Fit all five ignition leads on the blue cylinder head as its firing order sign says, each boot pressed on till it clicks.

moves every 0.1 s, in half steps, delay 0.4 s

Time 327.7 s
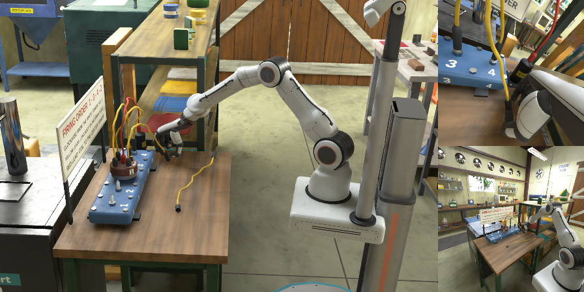C525 R451752742494599490413500549016t525540654i524593656m509562605r486557594l470555584e557634685

R503500499t500503500i500497500
Rt500505500i501495500
R503500499
R503500499i501495500
Rt500502500i500495500
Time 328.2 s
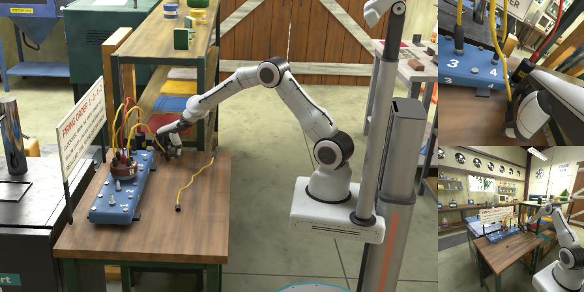C525 R450752741494599490413500549015t525541654i524592656m509562605r486557594l470555584e557634685

R502500501i500495500
R502500501t499503500i500495500
Rt500503500i500499500
R503500499t500505498i501495497m500500499r500500498l500500499
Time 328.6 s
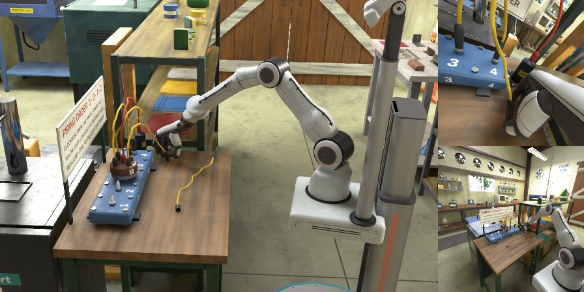C525 R450753741494599490413500549008t525545655i525587657m509562605r486557594l470555584e557635685

Rt501511494i502488493m500500496r500500496l501500496
Rt502516491i503483490m500500495r500500496
Rt502516493m500500495r500500496l501501496
R502496496t502517493i503483492m500500495r500500496l501501496
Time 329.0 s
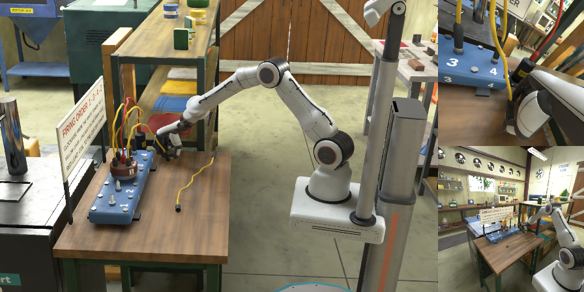C525 R450753741494599490413500549004t524547655i525584657m509562605r486557594l470555584e557635685

R504480488501502503500m500500496r500500496
R503460477499506506500m500500496r500501496l500501497
R505442455495512513500t502517492i504483491m500500496r500501496l500501497
R507440434491518518500
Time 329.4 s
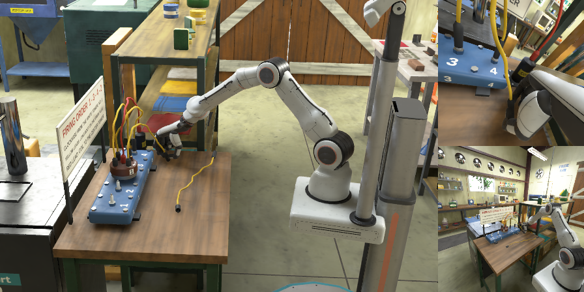C525 R450753741494599490413500549003t525548654i526583656m509562599r486557589l470556580e557635685

R506442420490518520500m500500496r499501496l500501497
R503448411489516517500
R500454410491512513500i499483490m500501497r499502498l500501498
R496458408492508511500
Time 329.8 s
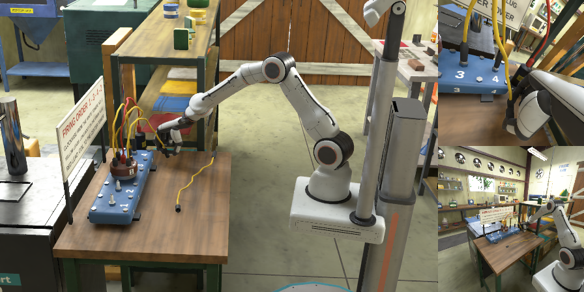C525 R451744734486598488417495555002t525548654i528582657m509562594r487557584l470557576e561629681

R494462407493506510500t504516493m500502498r500502499l500501499
R491464409493504510500
R489470418494502508500r500502499
R488476428495502506500
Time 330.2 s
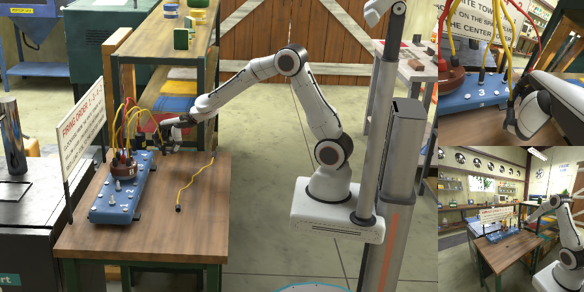C525 R450731712471594484426488566003t524548654i525582657m509563590r486559581l469559573e571617667

R487478430495502506500
R483476419495500506500
R477472409494500508500
R474474407494500508500
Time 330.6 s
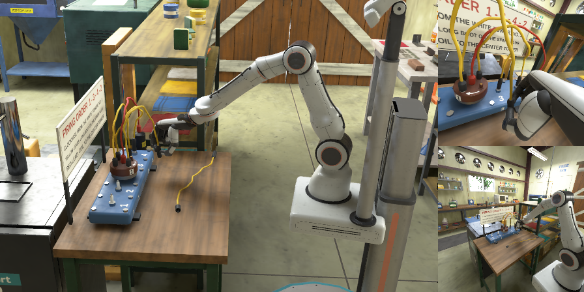C525 R447725696465592482429487569004t525548654i526582657m509564589r486561580l469559572e575613660

R471478408493500505500
R466478410493500505500
R464480409491500504500
R461486410491502504500
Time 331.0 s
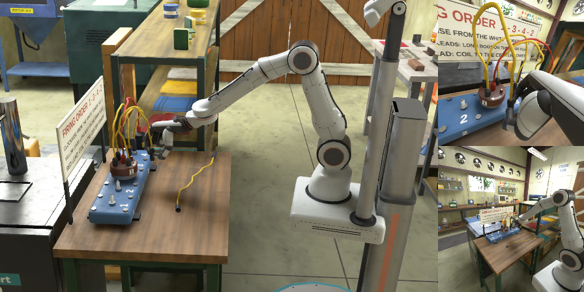C525 R442720677460589478430485570004t525548654i526582657m509564589r486561580l469559572e577612655

R456488412491502504500
R453492412490504502500
R450496413488506501500
R449504417487508500500
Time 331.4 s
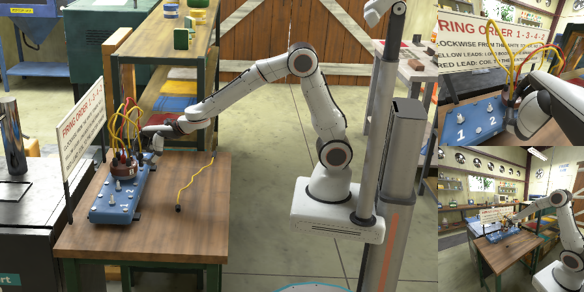C525 R434716657456586474432487572004t525548654i526582657m509564589r486561580l469559572e575612649

R451512425488510498500
R457522439488510496500
R468528458491508495500
R480528478
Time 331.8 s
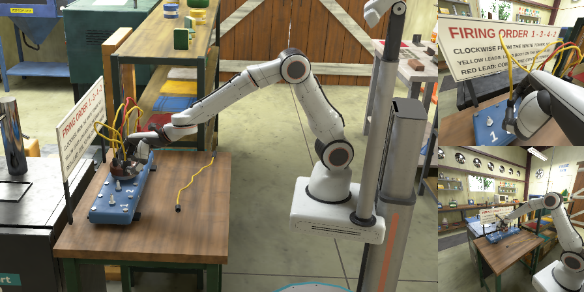C525 R422715637455584469435492576004t526548654i526582656m509564589r486561580l469559572e568616643

R490522493498500499500
R498510499
hold
hold
